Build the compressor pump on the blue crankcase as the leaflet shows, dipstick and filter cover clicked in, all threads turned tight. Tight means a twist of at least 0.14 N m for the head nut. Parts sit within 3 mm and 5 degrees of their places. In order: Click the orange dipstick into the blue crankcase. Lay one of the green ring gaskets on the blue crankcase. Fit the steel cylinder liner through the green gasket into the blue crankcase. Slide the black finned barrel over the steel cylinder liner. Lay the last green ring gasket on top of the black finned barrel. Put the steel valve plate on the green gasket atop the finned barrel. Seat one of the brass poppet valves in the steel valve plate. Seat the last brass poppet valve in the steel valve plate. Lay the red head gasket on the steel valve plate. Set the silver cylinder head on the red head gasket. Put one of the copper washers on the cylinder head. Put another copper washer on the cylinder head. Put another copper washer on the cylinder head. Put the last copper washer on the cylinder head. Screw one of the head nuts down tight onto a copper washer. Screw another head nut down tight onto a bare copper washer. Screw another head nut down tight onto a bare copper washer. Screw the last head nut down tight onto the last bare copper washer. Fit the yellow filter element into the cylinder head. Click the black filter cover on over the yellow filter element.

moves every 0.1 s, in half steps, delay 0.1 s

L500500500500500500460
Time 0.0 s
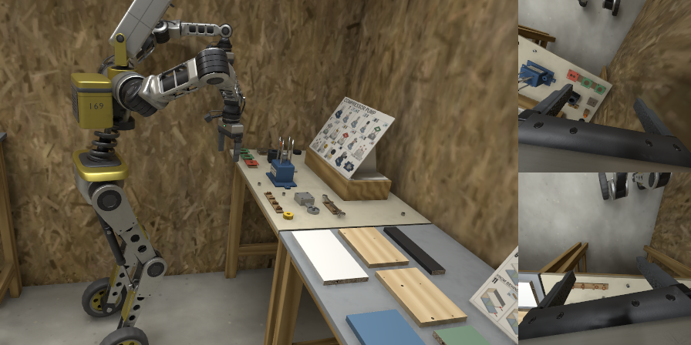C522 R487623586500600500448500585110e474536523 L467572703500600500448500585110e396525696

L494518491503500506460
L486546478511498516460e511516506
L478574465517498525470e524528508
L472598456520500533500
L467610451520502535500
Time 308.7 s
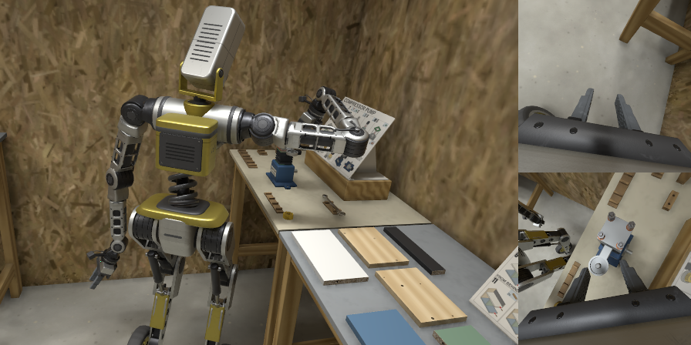C522 R554613625462589526556500583054e590586548 L357776577451586486460492591040e385657589

R504546418525506536500e428642389
R502552410520506533500e403630397
R501560404517508525500e384608405
R500568396509508515500
R498574395498508498500
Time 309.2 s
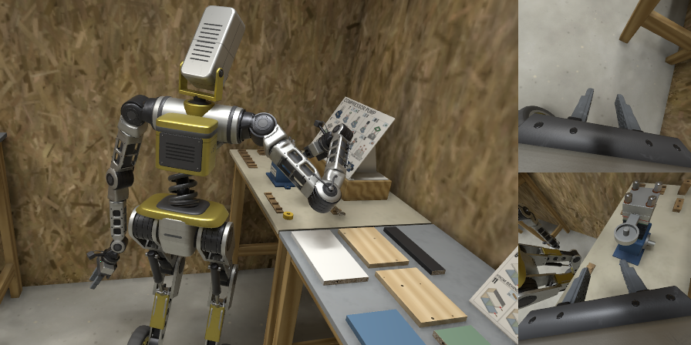C522 R555628600441566547562500578054e567624518 L357776577451586486460492591040e385657589

R493576394488508488500
R489576390483506483500
R482570389483506483500
R475560391488506488500
R472546401493506495500
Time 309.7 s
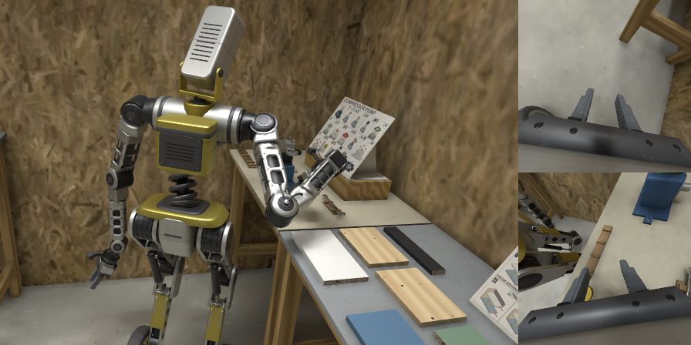C522 R551647571453576545568499573054e533630499 L357776577451586486460492591040e385657589

R477530425
R483516452498500502500
R492506479500500502500
hold
hold
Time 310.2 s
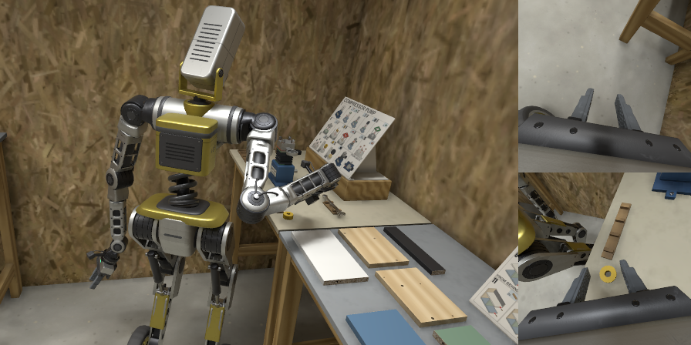C522 R546653557454576545570500572054e512626494 L357776577451586486460492591040e385657589

R500524500498500500500
R500544500
R500540502e490518512
R500528502e492516510
R500516500
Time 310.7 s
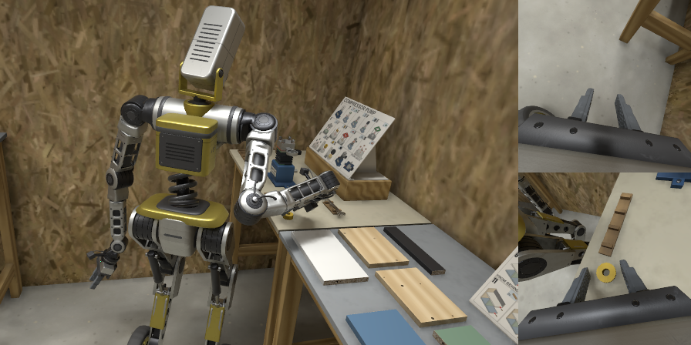C522 R546660557454577545570500572054e510628496 L357776577451586486460492591040e385657589

hold
hold
R500500500
R500500500500500500460
R500500500500500500460
R500500500500500500460
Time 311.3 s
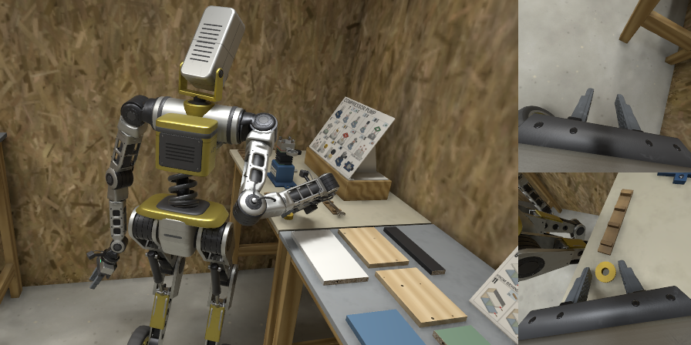C522 R546662557454577545570500572036e509629496 L357776577451586486460492591040e385657590

R500500500500500500490
R500496500500500500490
R500476500500500500490
R501454506500496500500
R499442531500486500500
R500438559500474500500
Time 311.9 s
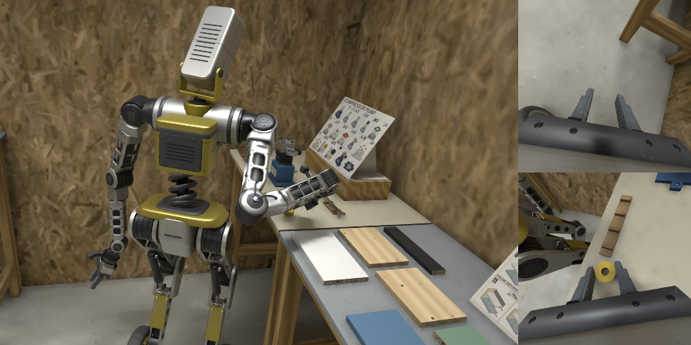C522 R546656558454577544569500572036e512628495 L357776577451586486460492591040e385657590

R501432577500466500500
R499426587500460502500
R500424591502458502500
R502424591502460502500
R502422591502460500500
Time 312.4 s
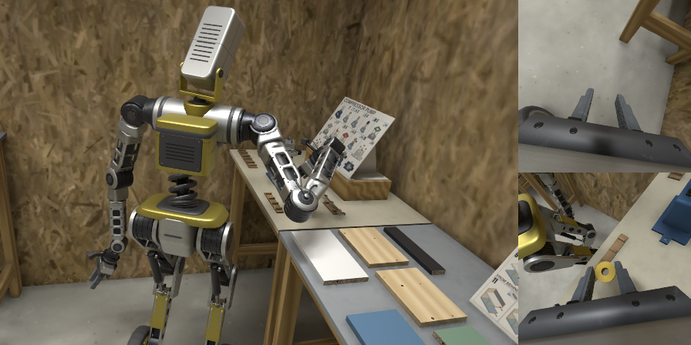C522 R546637579442577526541501591036e552625504 L357776577451586486460492591040e385657590

R502422591502460500500
R502426593502458502500
R503434597502456502500
R504452601502456500500
R506472601502456500500
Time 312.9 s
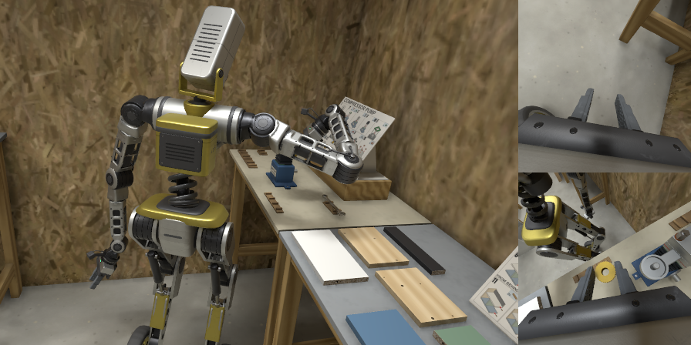C522 R547617604436577500502501600036e586600537 L357776577451586486460492591040e385657590

R506490582502464500500
R504504558502476500500
R503508530502488502500
R502504510502496502500
hold
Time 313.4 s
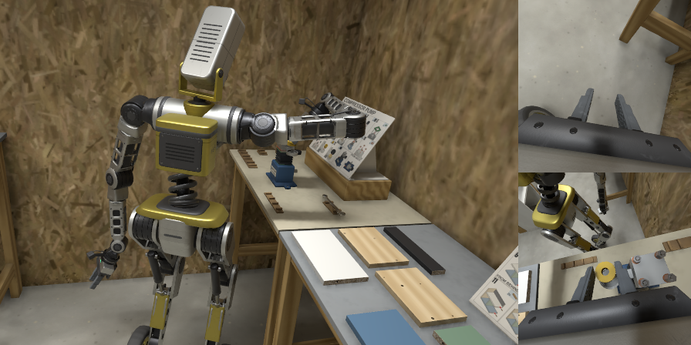C522 R547613623438577482473501596036e589575561 L357776577451586486460492591040e385657590

R502500500
hold
hold
R506506501
R511510502
R509516503
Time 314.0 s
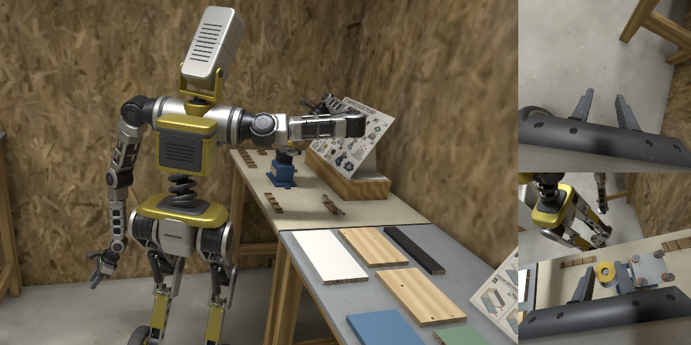C522 R548614623438577483473500596036e589575561 L357776577451586486460492591040e385657590

R504520501
R500520500
R500520500
R500522500
R500522500
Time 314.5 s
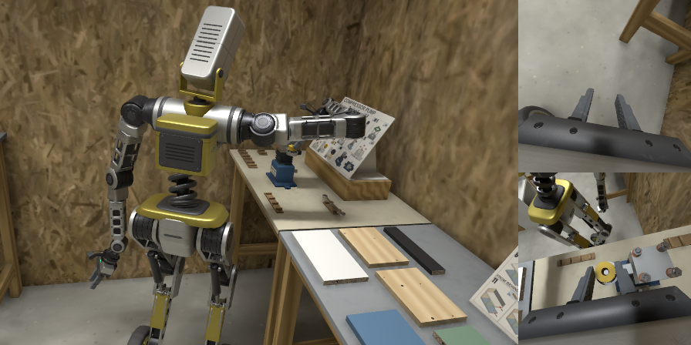C522 R549619623438577483473500596036e589576561 L357776577451586486460492591040e385657590

hold
R500504500
hold
hold
R500502500500500500528
hold
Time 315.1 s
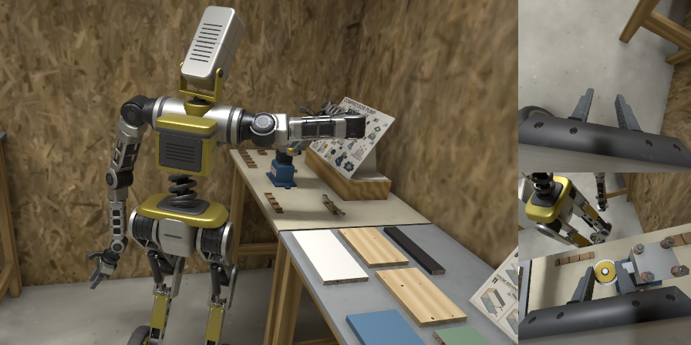C522 R549622623438577483473500596036e589576561 L357776577451586486460492591040e385657590

R500500500
hold
R500488500
R500466500
R500442500
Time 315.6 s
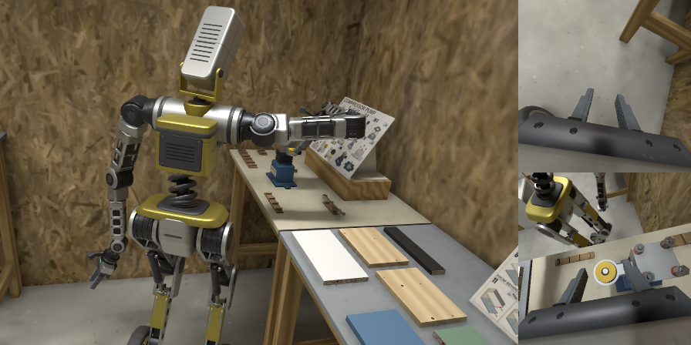C522 R549621623438577483473500596064e589576561 L357776577451586486460492591040e385657590

R500424500
R500412500
R500406500
R498418500
R498440500
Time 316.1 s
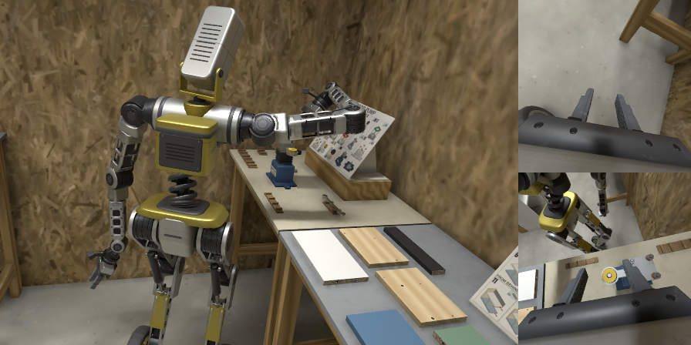C522 R550600623438577483473500596064e588570562 L357776577451586486460492591040e385657590

R500464500e497492509
hold
hold
hold
R500500500
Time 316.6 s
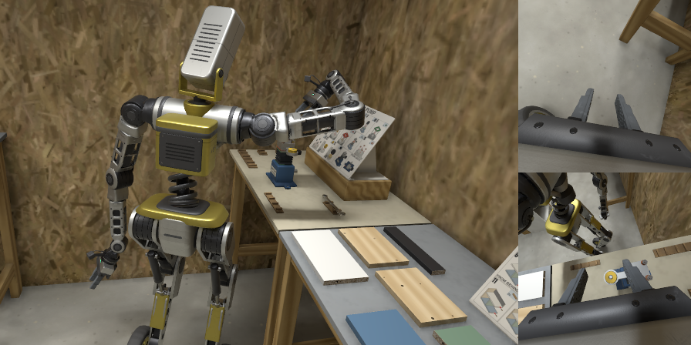C522 R549591623438577483473500596064e587567563 L357776577451586486460492591040e385657590

B496500500
B483500500
B468500500
B459500500
B459500500
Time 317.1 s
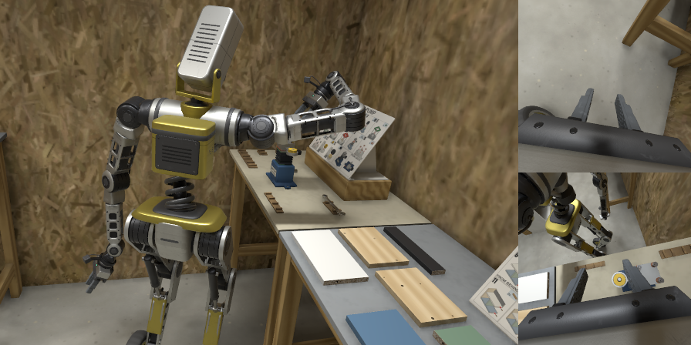C522 R548591617438576482473500596064e586567557 L356776571451586486460492591040e383657583

B468500500
B484500500
B498500504
B503500514
B502500526
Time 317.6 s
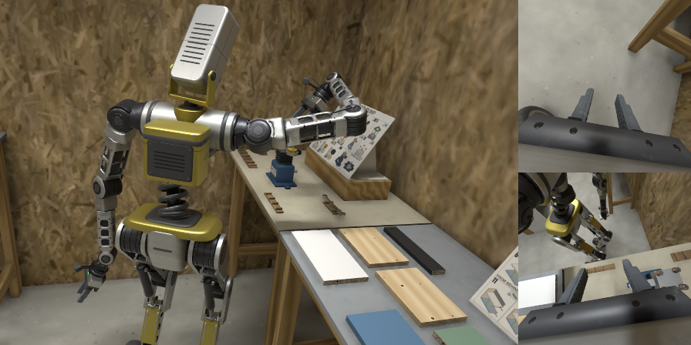C522 R545591604438577482472500596064e584568543 L353776556451586486459492591040e381657569

L500500498 B500500537
R498500500 L500500498 B499500546
L500500498 B500500555
B500500562
B500500568
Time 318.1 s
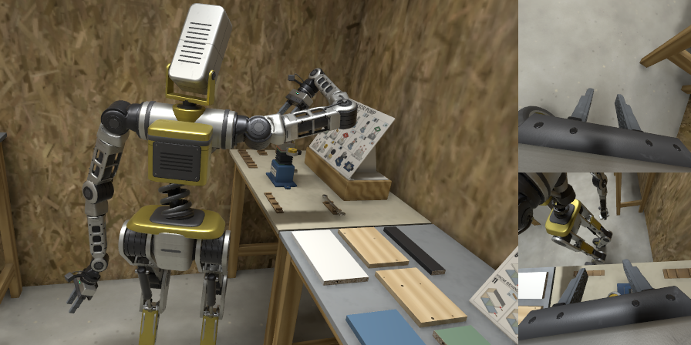C522 R532591619442577472456500590064e581567564 L351776538454586477444492582040e377657557

R498500500 B499500573
R498500500500498500500 B500500576
B500500576
B500500575
B500500572
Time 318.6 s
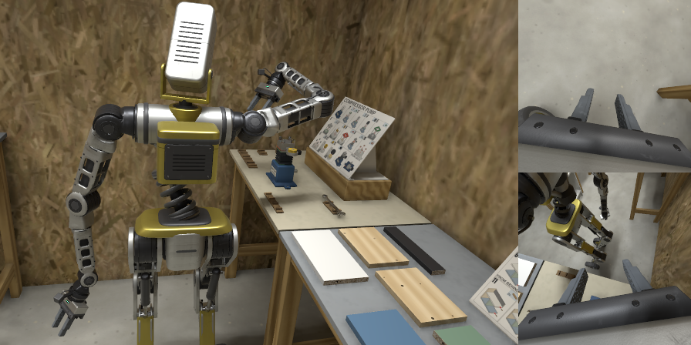C522 R505591637453577456432500573064e567567598 L354776509462586465423492563040e373657535

B500500567
B500500561
B500500554
B500500545
R502500500 B500500535
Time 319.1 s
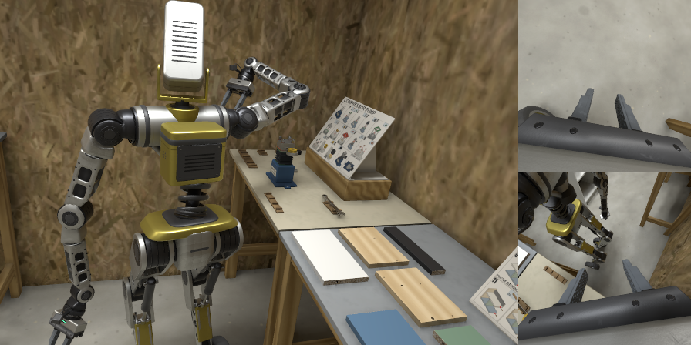C522 R479591646465577446416500555064e548567624 L363776485472586457410492543040e376657514

R502500500500502500500 B500500524
B500500512
R502500502 L500500502 B502500501
B509500489
B519500478
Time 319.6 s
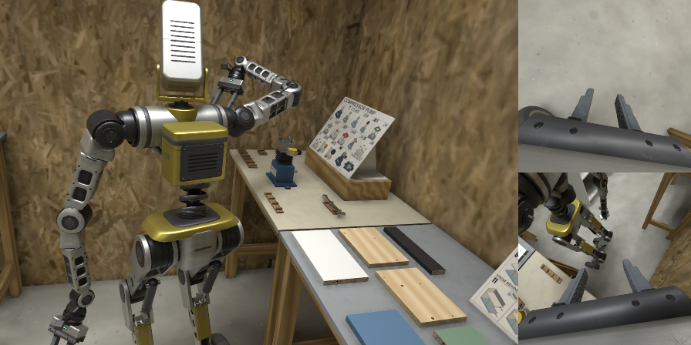C522 R473591648468577444414500550064e541567631 L366776481474586456408492538040e378657508

R500502502 B529499467
L498500502 B538499457
B545498448
R500500500 B552497441
B558496434
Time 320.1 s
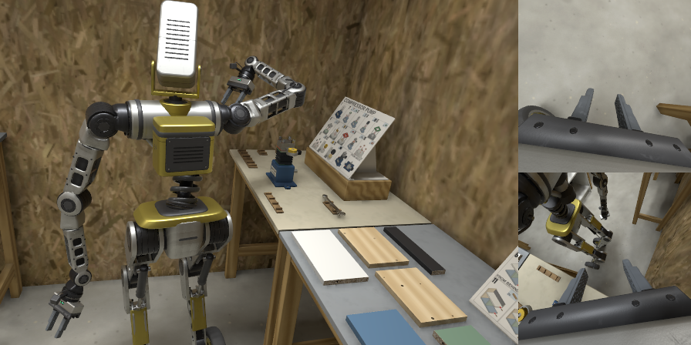C522 R481591660459577450423500564064e545568632 L349776513468586460415492552040e366657534

B562496429
B564496426
L498500500 B566495424
B566495424
B564496426
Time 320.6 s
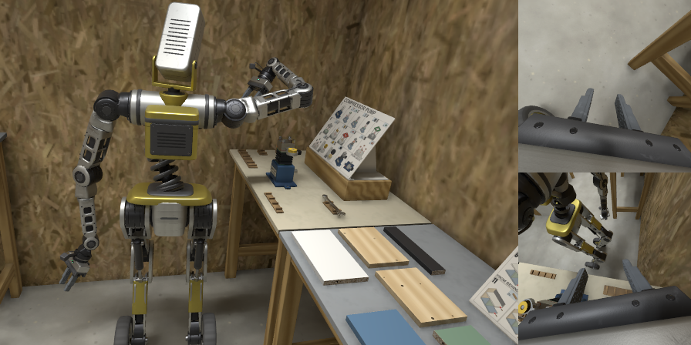C522 R499591680447577464444500583064e554568635 L331776576458586471433492574040e354657590

R502500500 B560496430
B556496435
B551497441
B544498449
L500500498 B535499459
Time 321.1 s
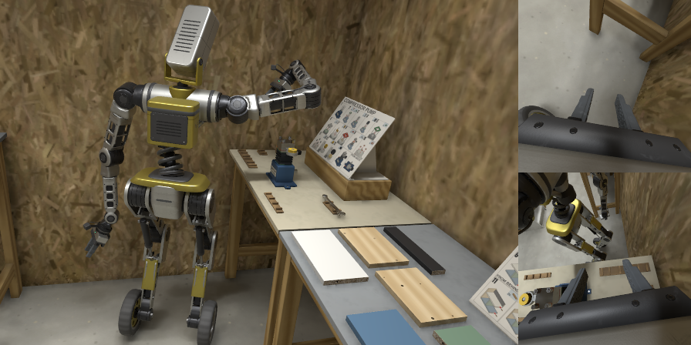C522 R521591693439576478466500594064e562568635 L332776634452586482454492588040e358657644

R498500498 B526499470
B517500480
R498498500 B508500491
R498498500 L500500498
hold
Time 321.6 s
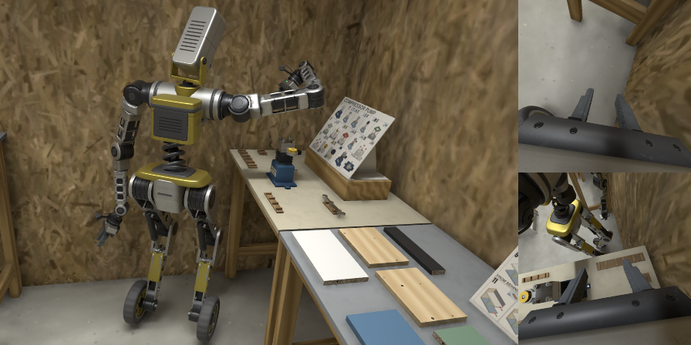C522 R528591696438577483474500597064e565567635 L335776653451586487461492592040e363657665

hold
hold
hold
R500508500e500508500 L500508500e500508500
R500522500e500522500 L500522500e500522500
R500538500e500536500 L500538500e505538495
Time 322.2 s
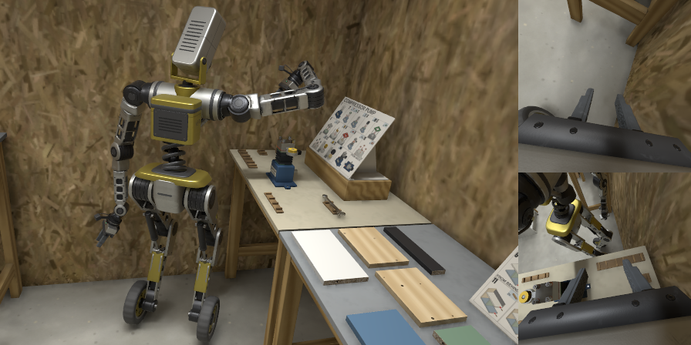C522 R528592696438577483474500597064e565568635 L335777653451586487461492592040e363658664

R500546500e500544500 L500548500e516548485
R500548500e502544498 L500550500e521550482
R500542500e500540500 L500544500e509544494
R500530500e498536502 L500532500e477532520
R500514500e498522502 Le474514523
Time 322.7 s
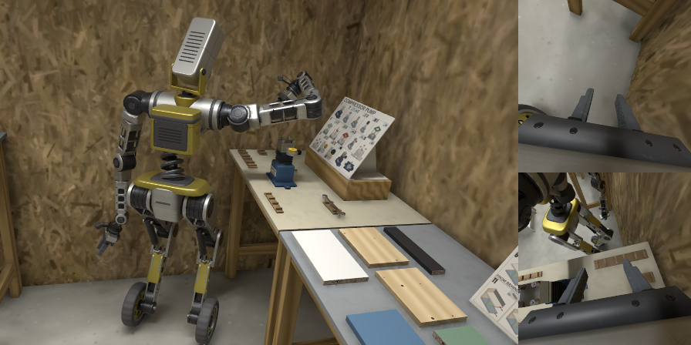C522 R528604696438577483474500597064e565579635 L335789652451586487461492592040e366670661

L498502500
hold
hold
hold
R517518513503484491500
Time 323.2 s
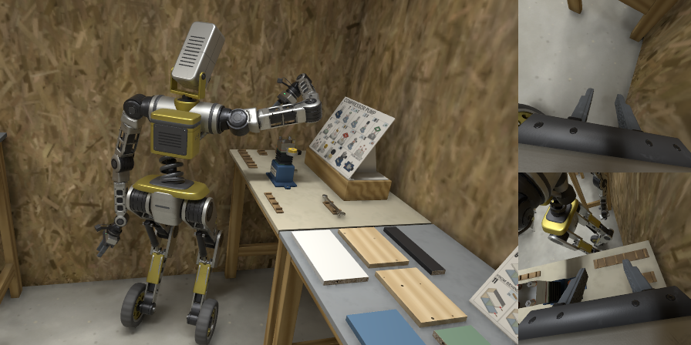C522 R528605696438577483474500597064e565582635 L335791653451586487461492592040e363672664

R536536530507468483500
R549552546510456476500
R558562555516446473500e472464570
R566568563521440472500e467462567
R571570569525436471500e466468561
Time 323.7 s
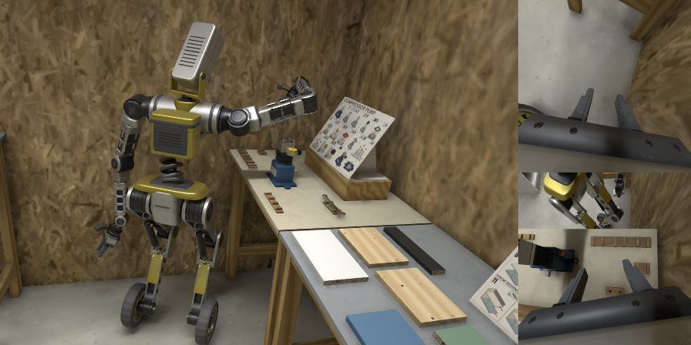C522 R538616705459587473445500583064e561575648 L335791652451586487461492592040e363672664

R574574574532432474500e475488551
R577576580537430477500
R578578586539428481500
R575578588542426486500
R571576589545428492500e505536517
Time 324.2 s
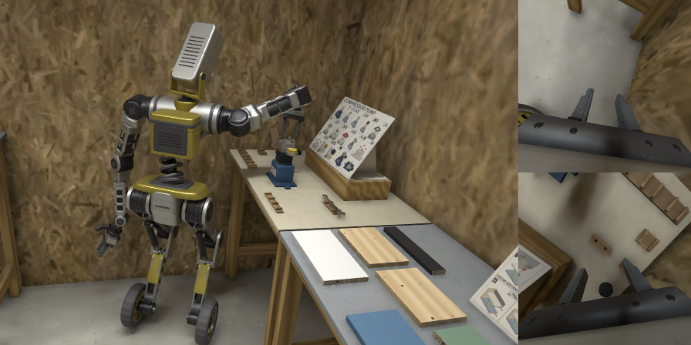C522 R559637726494599487405499532064e555575662 L335791653451586487461492592040e362672665

R564570584544432496500e502532520
R550556566535446500500e496528523
R535538547525462502500e494522521
R519518527514480502500e496514511
hold
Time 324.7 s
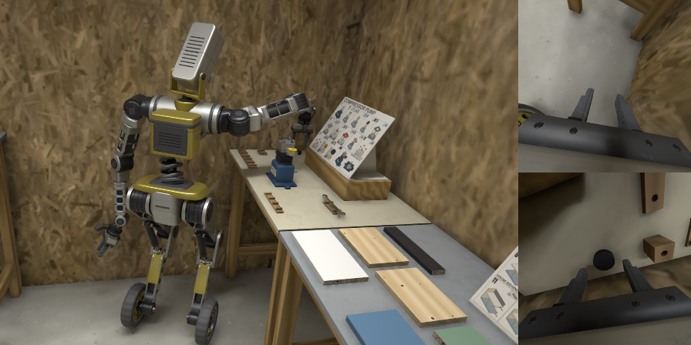C522 R574654745495598517403500476064e554583668 L335791653451586487461492592040e362672665

hold
R500498500502500500500
hold
R500500500
R498504502
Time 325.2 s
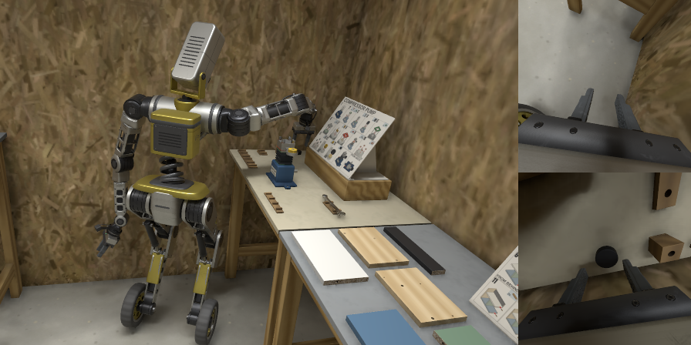C522 R575654746495598520404500473064e555584668 L335791653451586487461492592040e363672664

R492524503e493498516
R489544506e480490526
R491544506e479492528
R498534502e481496522
R502518500e490498512
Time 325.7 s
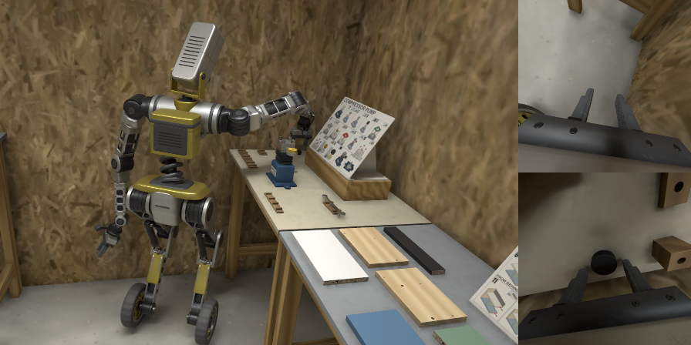C522 R573662747495598520404500473064e551583673 L335791652451586487461492592040e363672664

Re497498505
R500500498
hold
R500500500500500500460
R500500500500500500460
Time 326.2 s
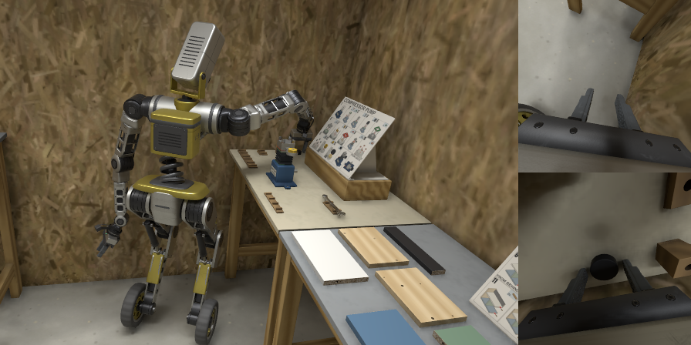C522 R573664747495598520404500474064e550582674 L335791653451586487461492592040e363672664

R500500500500500500460
R500500500500500500490
R500496500500500500490
R500474498500500500490e506492489
R499446494e514484473
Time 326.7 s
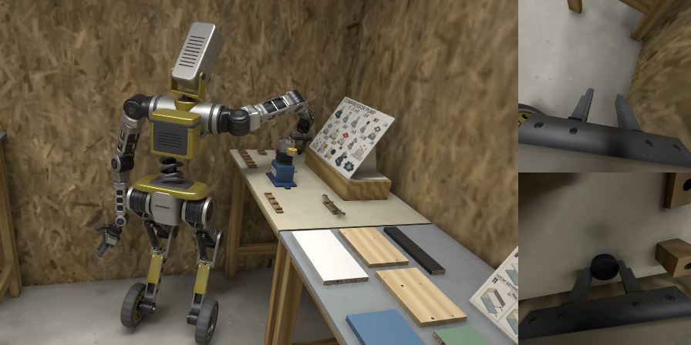C522 R573663747495598520404500474047e550582674 L335791653451586487461492592040e363672664

R495422474500494500500e522468453
R492408455500488500500e521450435
R490398441500486502500
R488394433498484500500
R487396425498482500500
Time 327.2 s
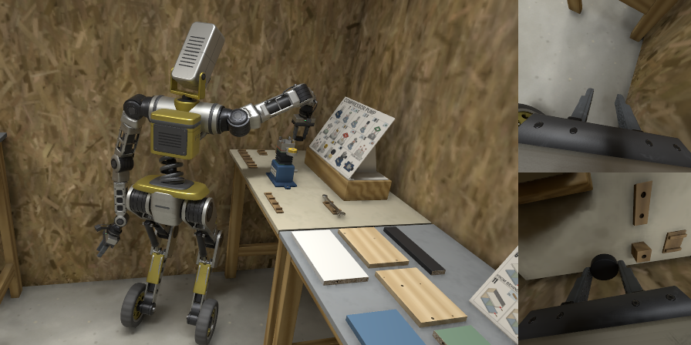C522 R571639736493598520406500465047e555572659 L335791653451586487461492592040e362672665

R485402415498480500500e509464411
R483418402498476500500e509478403
R479436392498474500500
R481458394498474502500
R483476402496474503500
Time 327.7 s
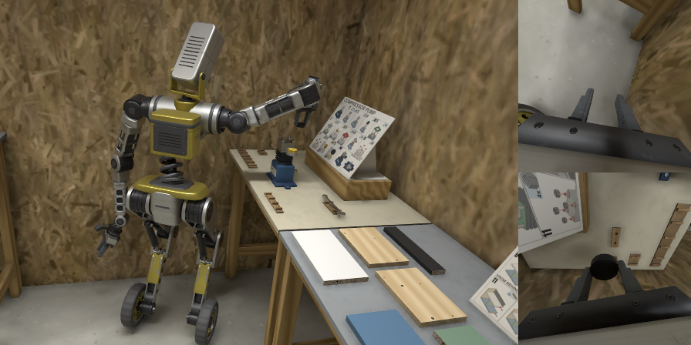C522 R566616711489598519416501446047e559566632 L335791653451586487461492592040e362672665

R484486407496476501500e516552428
R485492417498480500500e507542436
R485494426498482500500e494518440
R485496427496482501500e476486435
R485494413496478501500e464476425
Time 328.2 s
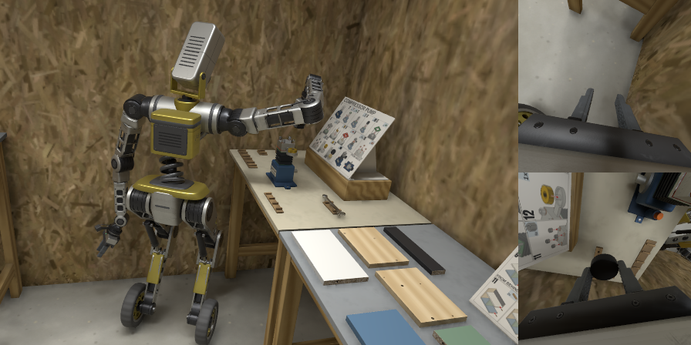C522 R562613688486598516428501430047e561578612 L335791652451586487461492592040e363672664

R482492396498476500500e456484410
R479490384500472500500e446494404
R478488376498470500500e438502403
R477488372498468500500e433512408
R477488370498468500500
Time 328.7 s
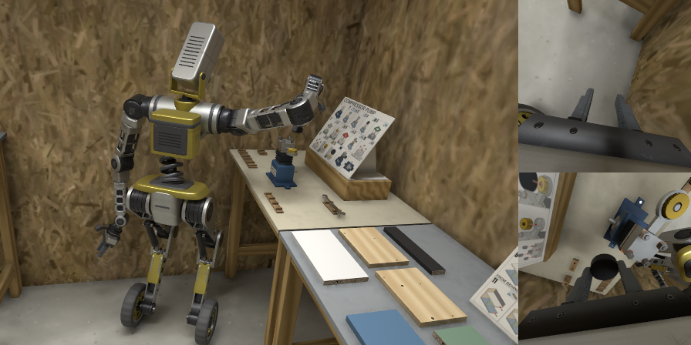C522 R556610658483598511448501415047e548575587 L335791653451586487461492592040e363672664

R477494370498468502500
R480506374498470502500
R482520396498474500500
R489536435498484500500
R494536468498492500500
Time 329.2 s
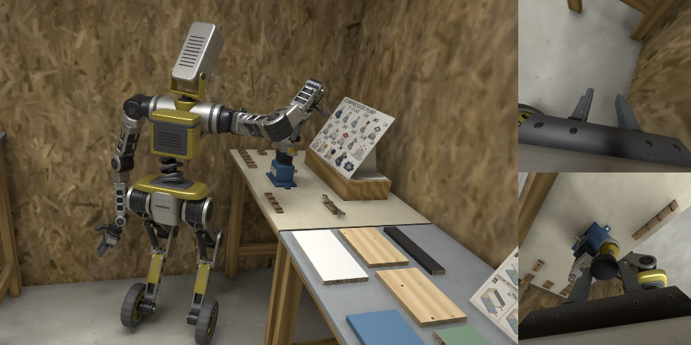C522 R550612626480598507472501404047e529586566 L335791653451586487461492592040e363672664

R498518488
R500504498
hold
hold
R500506500
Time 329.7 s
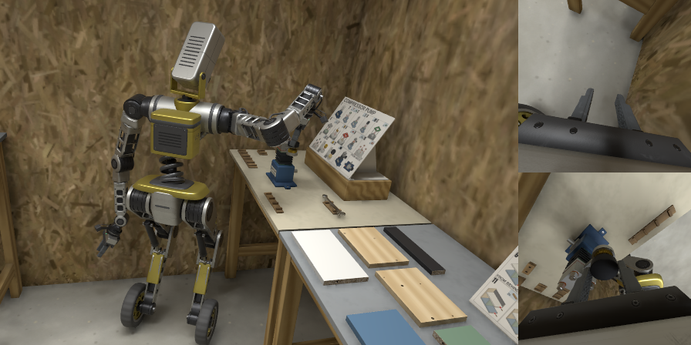C522 R550616624480598505474500403047e526589564 L335791653451586487461492592040e363672664

R500512500
R500516500
R500516500
R500516500
R500518500e500514498
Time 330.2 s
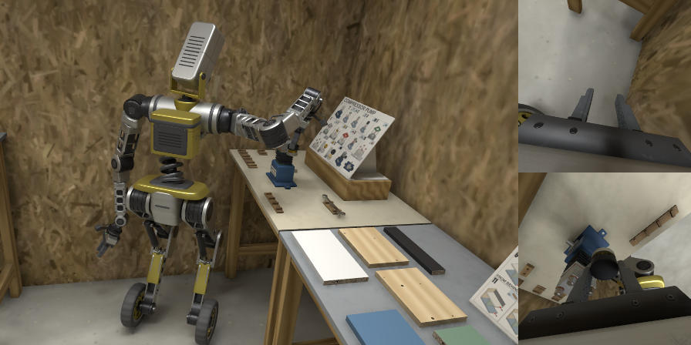C522 R550620624480598506474500403047e525591564 L335791653451586487461492592040e363672664

R500520500e504518501
R500518500e502516500
R500518500e502516500
R500524500
R502520500
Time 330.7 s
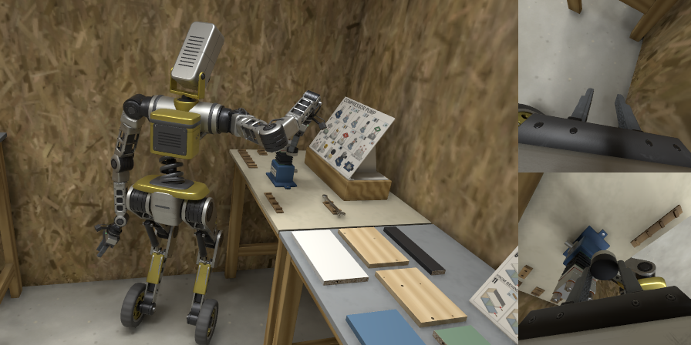C522 R550622624480598506474500403047e526594563 L335791653451586487461492592040e363672664

R502516500
R502504500
R502496500
R500494500
hold
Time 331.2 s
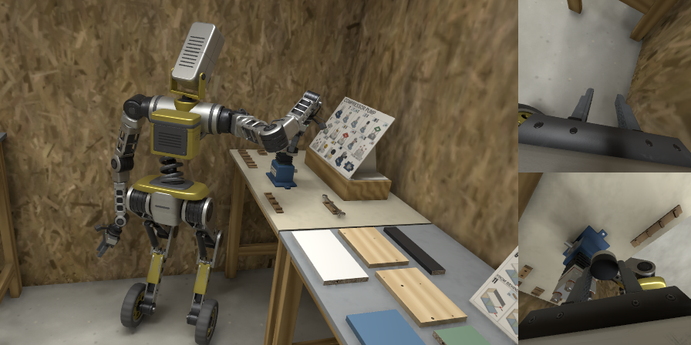C522 R550622624480598506474500403047e526594563 L335791653450586487461492592040e363672664

hold
R500500500
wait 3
R500500500500500500513
hold
hold
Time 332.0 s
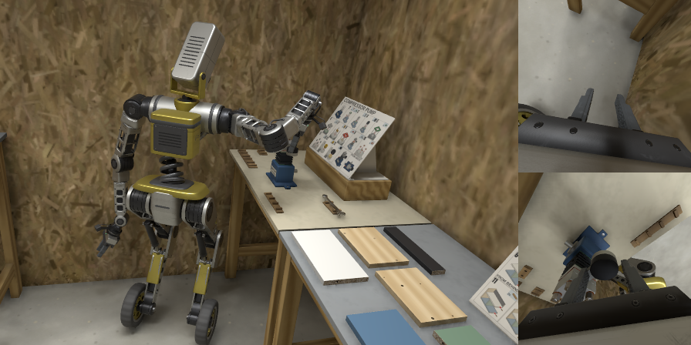C522 R550622624480598506474500403060e526594563 L335791653451586487461492592040e363672664

hold
R500498500
R500484500
R500468500
R500474500
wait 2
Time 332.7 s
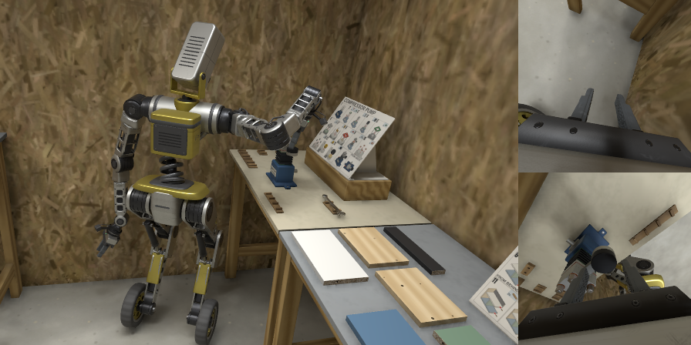C522 R550618624480598506474500403060e526592564 L335791653451586487461492592040e363672664

R500500500
R500494500 L500494500e498494502
R500480500e500482500 L500480500e498480502
R500466500e500466500 L500464500e498464502
R500454500e500456500 L500452500e491454508
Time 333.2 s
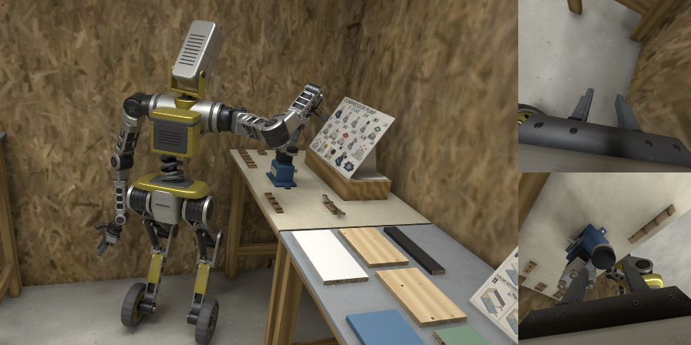C522 R550614624480598506474500403060e527590564 L335788653451586487461492592040e362670665

R500446500e502452502 L500444500e478446516
R500450500e502454502 L498448500e484450513
R500460500e500458500 L500460502e500460500
R500462498e500460500 L500462500e503462495
R500460498e500460500 L500460498e502460498
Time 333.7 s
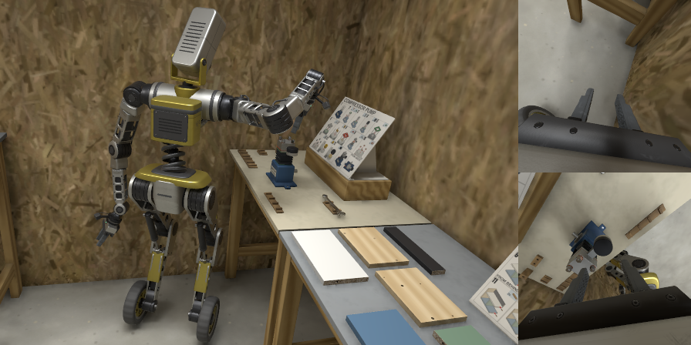C522 R550601624480598506474500403060e527578565 L335774653451586487461492592040e359656667

R500460500e500458500 L500460500e500460500
R500466500e500462500 L500466500e507464495
R500478500e498470498 L500478500e523476482
Le520490484
hold
